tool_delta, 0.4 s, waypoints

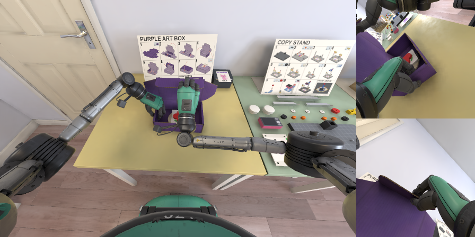R 22 303 408, 5 15 99, 1 -99 15, 0, tips 15 38 124, 21 51 126, 4 52 124, -13 51 122, -27 50 109. L -106 484 384, 1 100 0, -99 1 15, 5, tips 15 -34 124, 21 -54 126, 4 -54 125, -12 -52 122, -28 -51 109. Base. Head 0 45. Camera 1284, 0 79 61, 100 0 0

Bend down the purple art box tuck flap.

R500479511487500501500t501515494i499490496m501497498r501495499l500499500 L500501502500500500495t502483494i499510496m500504498r501504498l501501500 B501500500 E502500
